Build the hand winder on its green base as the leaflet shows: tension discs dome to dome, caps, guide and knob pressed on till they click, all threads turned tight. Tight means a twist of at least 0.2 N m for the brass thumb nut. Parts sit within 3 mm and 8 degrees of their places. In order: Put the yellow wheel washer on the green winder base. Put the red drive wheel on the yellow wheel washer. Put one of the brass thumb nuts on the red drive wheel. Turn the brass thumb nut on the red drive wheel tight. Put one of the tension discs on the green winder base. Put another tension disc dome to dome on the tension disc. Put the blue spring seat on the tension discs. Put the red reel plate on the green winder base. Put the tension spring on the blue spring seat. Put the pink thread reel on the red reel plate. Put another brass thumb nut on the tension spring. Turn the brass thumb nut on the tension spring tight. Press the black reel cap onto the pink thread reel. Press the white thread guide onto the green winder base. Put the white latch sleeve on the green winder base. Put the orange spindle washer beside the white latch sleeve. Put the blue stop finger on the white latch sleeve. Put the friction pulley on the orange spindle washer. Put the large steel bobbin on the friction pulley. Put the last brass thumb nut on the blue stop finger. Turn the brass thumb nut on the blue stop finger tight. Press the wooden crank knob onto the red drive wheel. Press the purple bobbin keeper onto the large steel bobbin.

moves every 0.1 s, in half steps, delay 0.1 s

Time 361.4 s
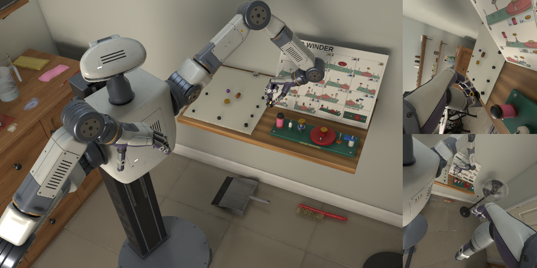C545 R442679418500600500583500556096t515488623i521606624m504606625r487607622l472604602e374679359 L548761559454585475565513425006t515464624i524443626m506443625r490457556l478458551e528665558

L577492454511540488500
L575492453508540484500
L574494452505540480500
L574496452502538479500
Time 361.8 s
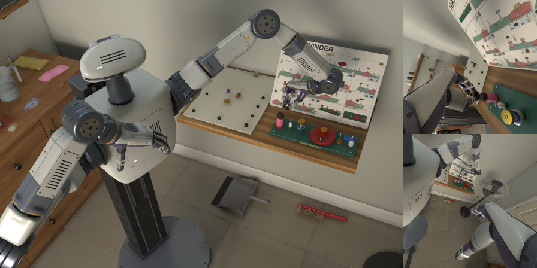C545 R442679418500600500583500556096t515488623i521606624m504606625r487607622l472604602e374679359 L563759551456590495543516411006t515464625i524443626m506443625r490457556l478458551e534667547

L571500453500536478500
L569504452498536477500
L569508452497536476500
L571512453495536475500
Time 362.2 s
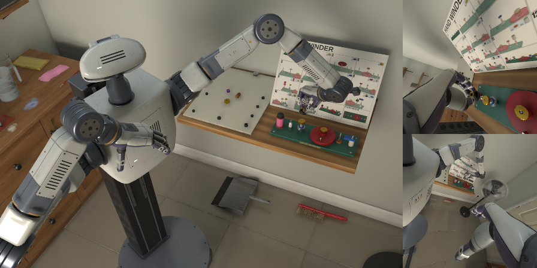C545 R442679418500600500583500556096t515488623i521606624m504606625r487607622l472604602e374679359 L580760540471596506518512402006t515464624i524443626m506443625r490457556l478458551e537666536

L570516455493534474500
L571522453493534474500
L571526453492534476500
L567530456493534479500
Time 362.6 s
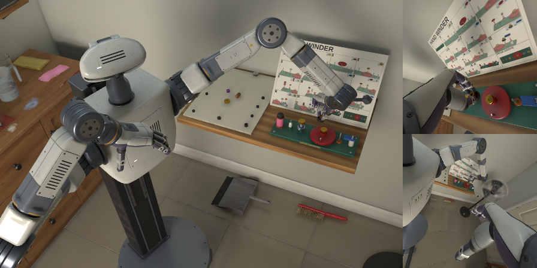C545 R442679418500600500583500556096t515488623i521606624m504606625r487607622l472604602e374679359 L593763532487599507499507400006t515464624i524443626m506443625r490457556l478458551e539667532

L560530461493530483500
L548524472496524489500
L537518480499520493500
L521508490
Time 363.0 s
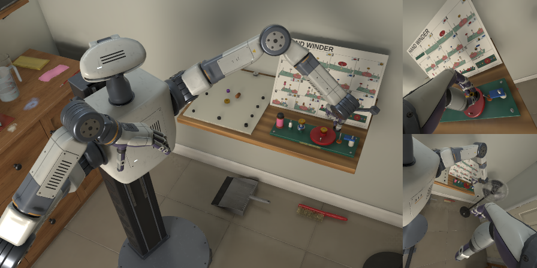C545 R442679418500600500583500556096t515488623i521606624m504606625r487607622l472604602e374679359 L605768524499600504479504402006t515464624i524443626m506443625r490457556l478458551e541671528

hold
L500500500498500499500
hold
hold
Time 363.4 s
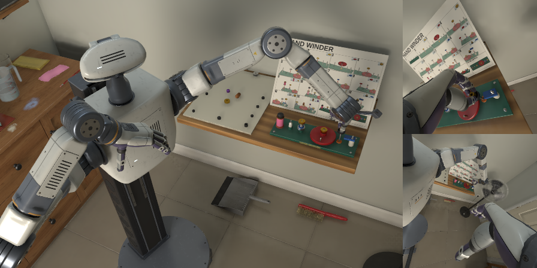C545 R442679418500600500583500556096t515488623i521606624m504606625r487607622l472604602e374679359 L608769523501600504474504404006t515464625i524443626m506443625r490457556l478458551e542672527

hold
L501502503
L501506503
L501508503501500498500
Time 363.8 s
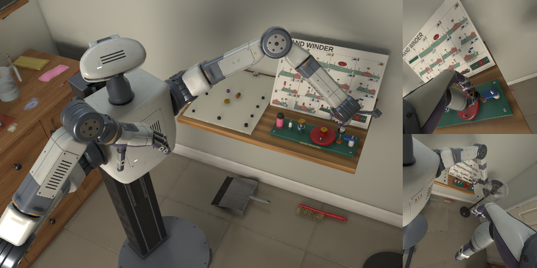C545 R442679418500600500583500556096t515488623i521606624m504606625r487607622l472604602e374679359 L608770523501600504474504404006t515464624i524443626m506443625r490457556l478458551e542672527

L502508501
L500508500
L500508500
L500508500
